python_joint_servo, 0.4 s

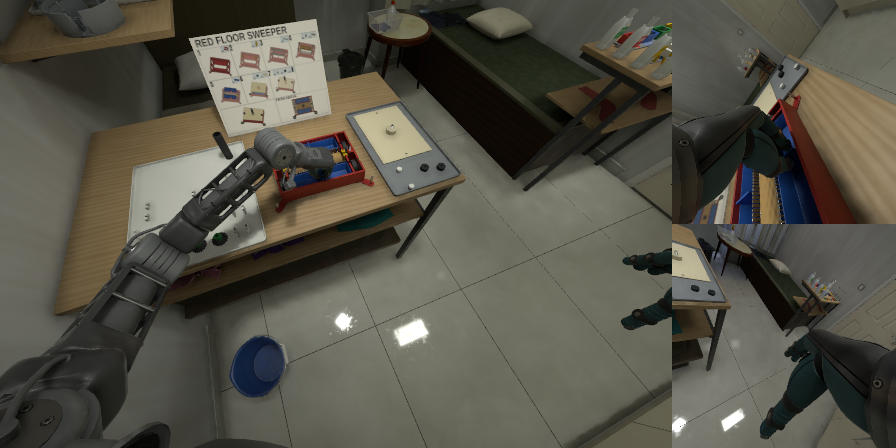R joints 107 92 -89 128 -108 82 -128, 449 -410 1077, -1 0 -100, 96 -29 -1, 96, tips 15 -12 123, 21 106 124, 4 106 125, -13 107 122. L joints 44 37 -38 89 54 -62 -27, 662 217 893, 28 14 -95, -63 78 -6, 0, tips 15 -38 124, 25 -52 126, 6 -53 126, -10 -43 56. Torso joints 299. Base. Head 19 61. Camera 222 21 1445, 45 15 -88, 32 -95 0
right.servo_j([1.868, 1.605, -1.551, 2.230, -1.893, 1.439, -2.230])
right.gripper.move(0.096)
right.move_thumb(0.015, -0.012, 0.123)
right.move_index(0.021, 0.106, 0.124)
right.move_middle(0.004, 0.106, 0.125)
right.move_ring(-0.013, 0.107, 0.122)
left.servo_j([0.769, 0.650, -0.657, 1.561, 0.935, -1.088, -0.464])
left.gripper.move(0.000)
left.move_thumb(0.015, -0.038, 0.124)
left.move_index(0.025, -0.052, 0.126)
left.move_middle(0.006, -0.053, 0.126)
left.move_ring(-0.010, -0.043, 0.056)
torso.move(0.299)
base.move(0.000, 0.000, 0.000)
head.move(0.324, 1.071)

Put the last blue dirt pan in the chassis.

left.servo_j([0.762, 0.651, -0.658, 1.556, 0.933, -1.078, -0.469])
left.move_thumb(0.016, -0.047, 0.122)
left.move_index(0.023, -0.047, 0.124)
left.move_middle(0.006, -0.049, 0.124)
left.move_ring(-0.010, -0.042, 0.057)
